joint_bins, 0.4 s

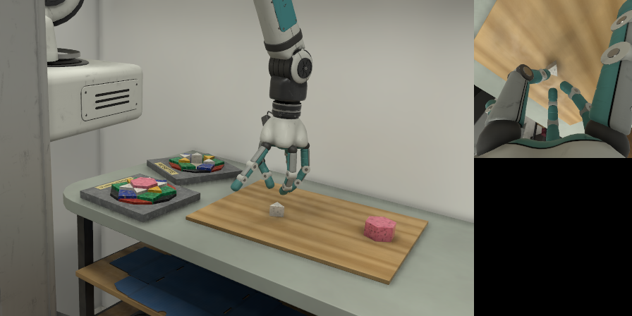R joints 26 45 106 0 29 77, 516 -221 80, 0 0 -100, -21 -98 0, 26, tips 0 -21 147, 113 -37 129, 13 17 147, -13 17 147, -112 -37 130. Torso joints 842. Base. Camera -445 -509 416, 89 36 -27, 39 -92 7

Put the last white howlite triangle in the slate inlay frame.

128 145 121 128 117 128 30 128 132 128 128 128 128 126 125 128 131 124 128 128 128 128 128 128 128 128
